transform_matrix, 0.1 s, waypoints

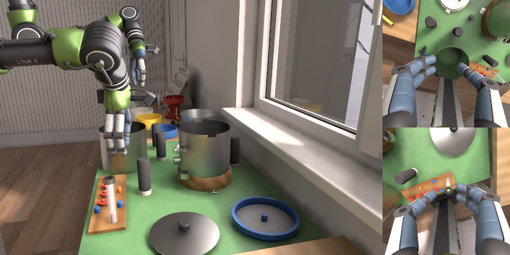R 408 -207 218, -1 0 -100, -25 -97 0, 37, tips 0 -28 145, 12 27 147, -12 27 147. L 463 220 306, 0 0 -100, 25 -97 0, 40, tips 0 29 145, 12 -28 146, -12 -28 146. Base. Camera 450 -850 452, 18 94 -29, 98 -19 -1
right matrix: 0.968 -0.249 -0.009 0.408 -0.249 -0.968 -0.001 -0.207 -0.009 0.004 -1.000 0.218; gripper: 0.037; thumb: 0.000 -0.028 0.145; index: 0.012 0.027 0.147; middle: -0.012 0.027 0.147
left matrix: 0.967 0.255 -0.001 0.463 0.255 -0.967 -0.001 0.220 -0.002 0.000 -1.000 0.306; gripper: 0.040; thumb: 0.000 0.029 0.145; index: 0.012 -0.028 0.146; middle: -0.012 -0.028 0.146
base: 0.000 0.000 0.000

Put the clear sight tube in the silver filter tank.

right matrix: 0.966 -0.257 -0.008 0.373 -0.257 -0.966 0.001 -0.199 -0.008 0.001 -1.000 0.166
left matrix: 0.967 0.255 -0.001 0.464 0.255 -0.967 0.000 0.220 -0.002 0.000 -1.000 0.306; index: 0.012 -0.027 0.147; middle: -0.012 -0.027 0.147
